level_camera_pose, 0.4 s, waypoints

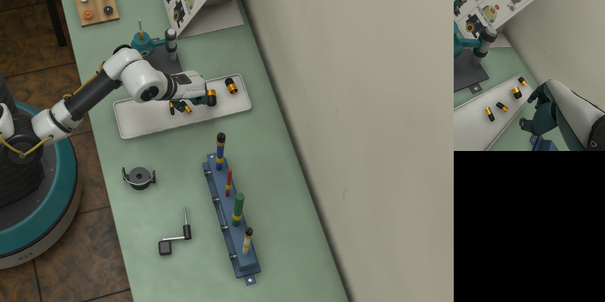R -26 1616 884, 14 99 -8, 80 -7 59, 23, tips 15 21 124, 15 73 126, 6 44 74, -10 40 66, -21 39 59. Base. Camera 1708, 3 91 42, 100 -4 0
R494904471514599492580493559023t500500500i500500500m500500500r500500500l500500500 B500500500

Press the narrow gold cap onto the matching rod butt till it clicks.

R491913478501600500582499557022r500500499
